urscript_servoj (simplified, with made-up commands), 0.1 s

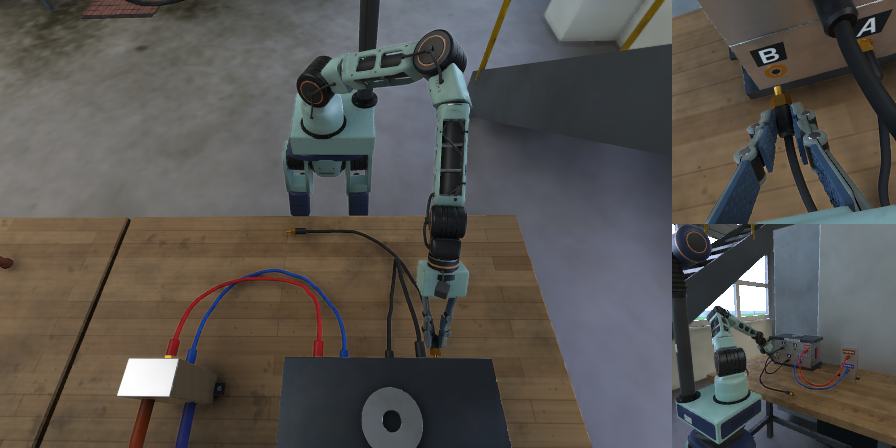R joints -65 60 -54 88 60 20 -9, 689 290 75, 65 0 -76, 1 -100 1, 19. Torso joints 427. Base. Camera 873 88 865, -53 -4 -85, -3 100 -3
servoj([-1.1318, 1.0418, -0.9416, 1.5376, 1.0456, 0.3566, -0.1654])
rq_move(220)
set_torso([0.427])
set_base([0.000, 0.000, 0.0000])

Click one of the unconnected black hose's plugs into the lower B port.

servoj([-1.1067, 1.0537, -0.9460, 1.4994, 1.0344, 0.3901, -0.1546])
rq_move(255)
set_base([0.000, 0.000, -0.0001])
